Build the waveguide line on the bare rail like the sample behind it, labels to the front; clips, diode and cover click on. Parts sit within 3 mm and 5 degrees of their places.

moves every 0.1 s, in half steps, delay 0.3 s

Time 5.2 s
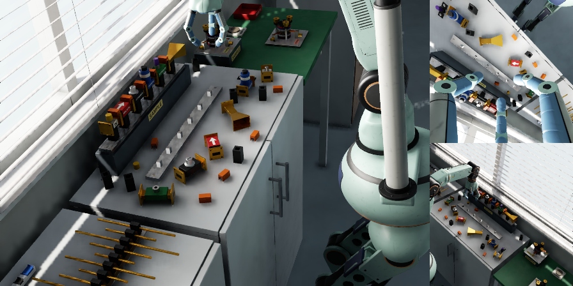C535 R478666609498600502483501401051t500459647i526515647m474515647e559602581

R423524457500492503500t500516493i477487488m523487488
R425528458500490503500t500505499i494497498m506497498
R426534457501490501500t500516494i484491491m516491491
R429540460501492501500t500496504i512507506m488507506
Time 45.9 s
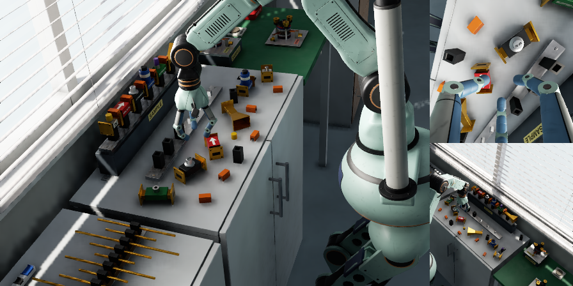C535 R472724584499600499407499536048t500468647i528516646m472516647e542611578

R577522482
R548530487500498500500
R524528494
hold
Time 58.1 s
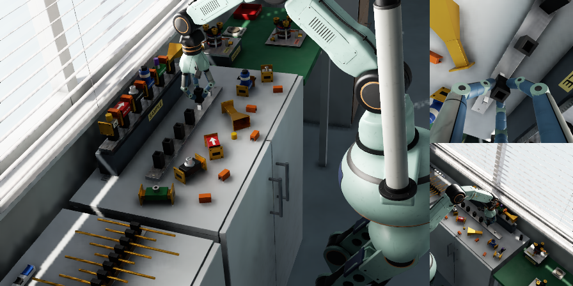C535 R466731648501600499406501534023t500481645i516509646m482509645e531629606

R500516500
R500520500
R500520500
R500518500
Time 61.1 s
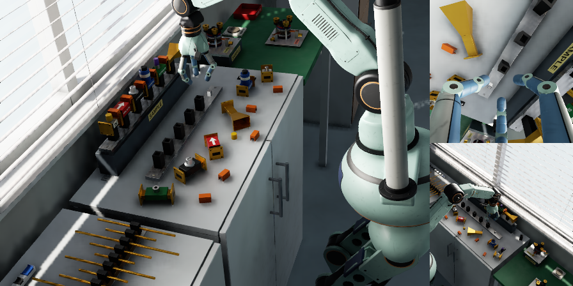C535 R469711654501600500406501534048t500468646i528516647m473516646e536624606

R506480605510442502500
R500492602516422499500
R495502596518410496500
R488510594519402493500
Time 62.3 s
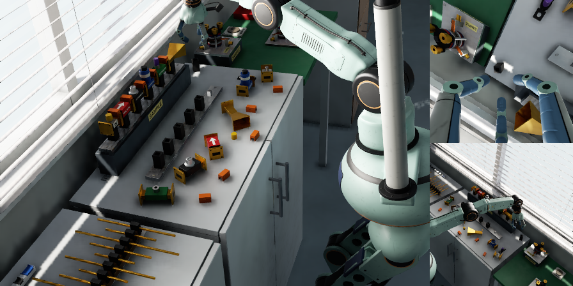C535 R465713714495595530478529407048t500468646i528516647m473516646e528661633

R493562507507480493500
R497536500
R499512499501498501500
hold
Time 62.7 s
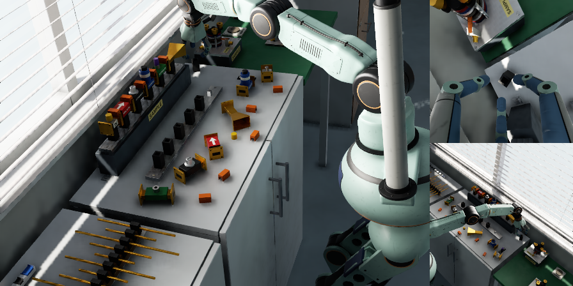C535 R462730719493592538516538409048t500468646i528516647m473516646e527667634

R500500500500500500500
hold
hold
R503512500t500504500i495497500m504498500
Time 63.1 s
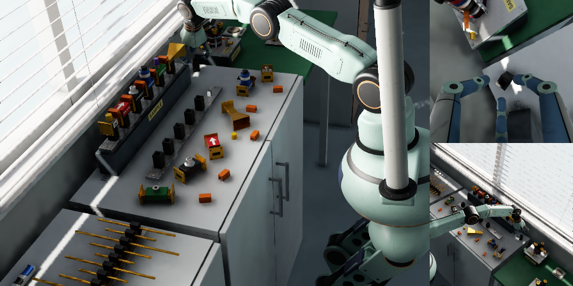C535 R462731719493592538517539409048t500468646i528516647m473516646e527666633

R504526502
R503532503t500504500m504498500
R501530501t500504500i495497499m504498500
R501522501t500504500i495497499m504497500
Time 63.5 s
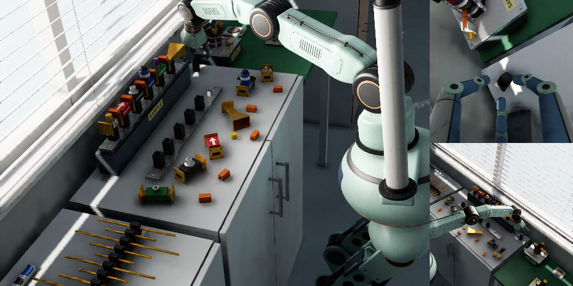C535 R462734719493592538517539409042t500471646i525514647m475515646e527667634

R500514500t500504500i495497500
Rt500504500i496498500m504497500
Rt500504500i496498500m504498500
Rt500504500i496498500m504498500
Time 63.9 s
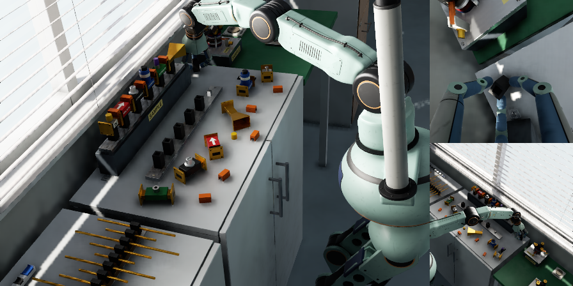C535 R463739720493592538517539409032t500475646i520511646m479512646e527668634

R500502500t500501499i497499499m502499499
Rt500505497i492496496m507496496
Rt500509496i487493493m512493494
Rt500510496i487493493m514493493
R500496500
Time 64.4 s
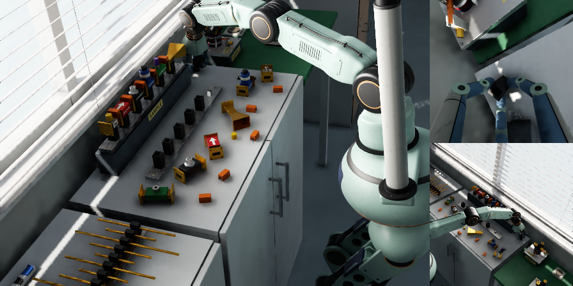C535 R462740720493592538517539409027t500478647i518510647m481511647e527669634

R501480499
R504462496
R519456482t500507497i487493494
R536458466
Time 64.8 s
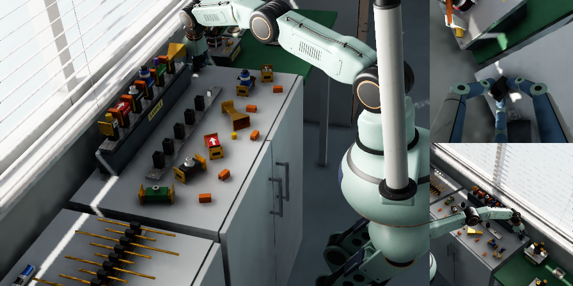C535 R462739719493592538517539409024t500480645i517509646m482510646e527667634

R554464446
R561474431500502500500
R563480421499510499500
R556488417497522497500i487495493m514495494
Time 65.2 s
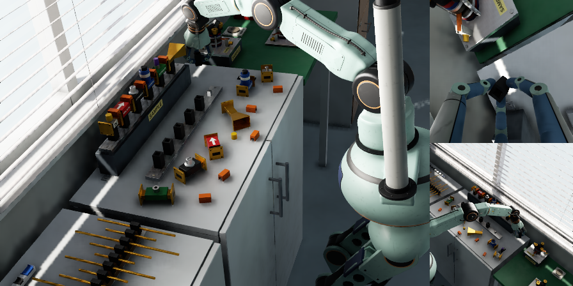C535 R468730714492592538517539410023t500480645i517509646m482510646e532647628

R546494412496532498500
R536496408496540498500
R521496406497542497500
R500498407499542496500
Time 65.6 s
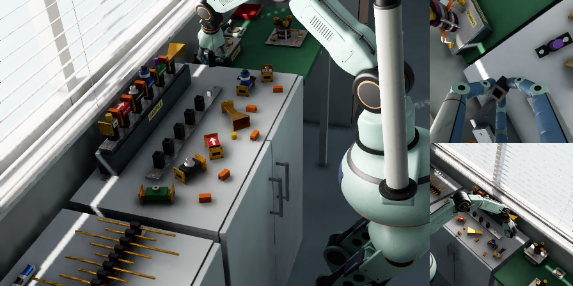C535 R481726697496592539506539408023t500480645i517509646m482510646e538628616

R473502416500538497500
R454506431500532497500
R453512456500520497500
R462512478500510500500i486496494
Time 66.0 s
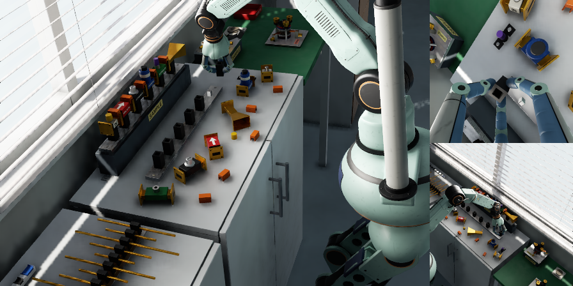C535 R484725677508592538478539410023t500481645i517509646m482510646e536624607

R480508491
hold
hold
hold
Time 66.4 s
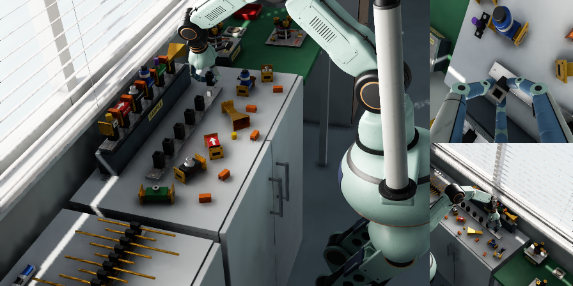C535 R475727668514592537467539414023t500481645i517509646m482510646e531628605

R499508501494498503500
R499514501489498505500
R500516500490500504500
R499516499
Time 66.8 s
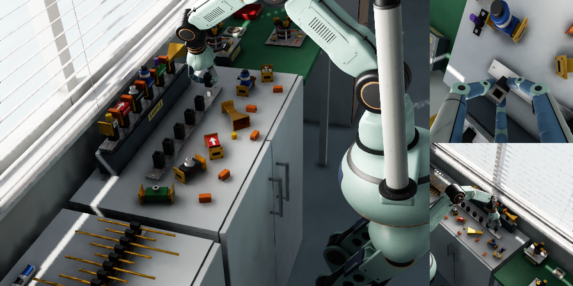C535 R475728668513592536467538414023t500481645i517509646m482510646e531628606

R499516499
R500514500t500506498i485496493m515495493
R500516500
R500518500
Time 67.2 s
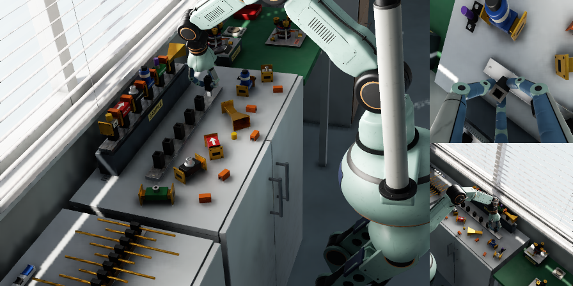C535 R475732668511594531467533412023t500481645i517509646m482510646e530630607

R500520500
R500518500
R500510500
R500504500
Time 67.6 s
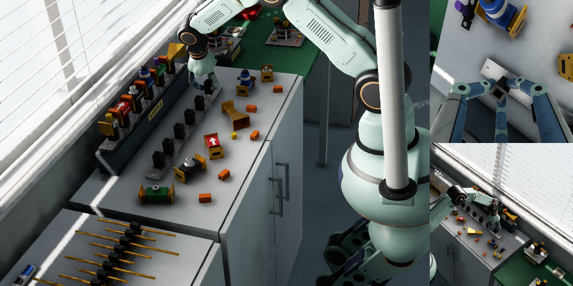C535 R475735668511594531467533412023t500481645i517510646m482510646e529631608

hold
hold
Rt500503499i493498497m508498497
Rt500501500i499500500m501500500
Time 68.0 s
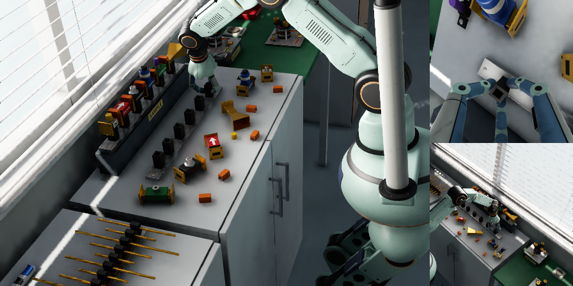C535 R475737668511594531467533412025t500480646i518510646m481511646e529632608

Rt500498500i502501500m498501500
Rt500496500i503502500m497502500
Rt500488500i510506500m491506500
Rt500486501i514509500m487508500
Ri510506501m491505501
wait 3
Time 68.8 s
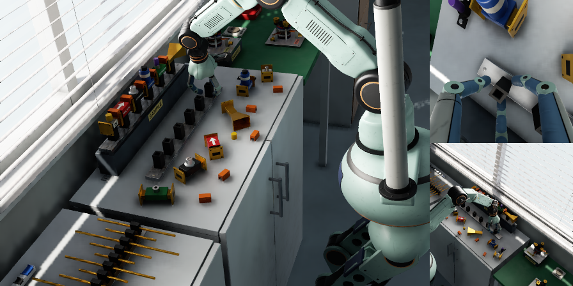C535 R475737668511594531467533412051t500467646i529517646m470517646e529632608

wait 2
R500488500
R500464500
R508442506497498500500
R524428513494496500500
R543432525490492501500
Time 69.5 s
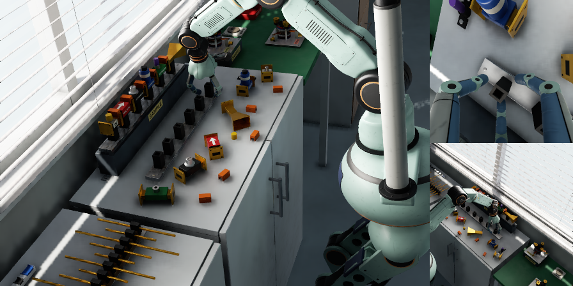C535 R475735668511594531467533412054t500465646i531518647m469517647e530630608

R565446537486488502500
R582464549484486501500
R588478552484486501500
R589490551483486502500
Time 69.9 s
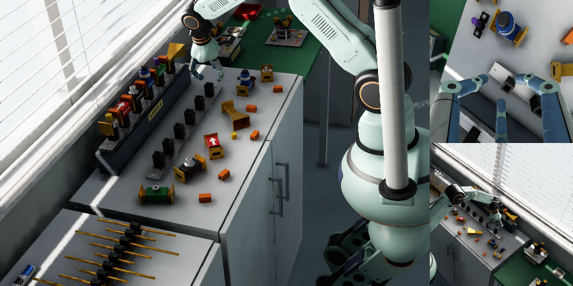C535 R482721672509596526471528408054t500465646i531518647m469517647e539622608

R591496552484486504500
R591506552484486504500
R592514553484486504500
R584526550486486502500
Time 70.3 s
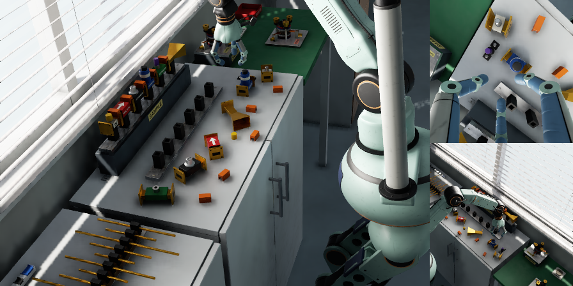C535 R501717683505599515481515403054t500465646i531518647m469517647e549619614

R572542542489488503500
R553552530491490503500
R528550515496494501500
R511538506497498500500
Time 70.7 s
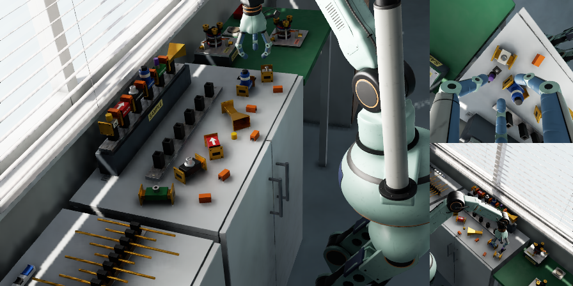C535 R520721693501600503491504400054t500465646i531518647m469517647e556622624

hold
hold
R500500500
hold
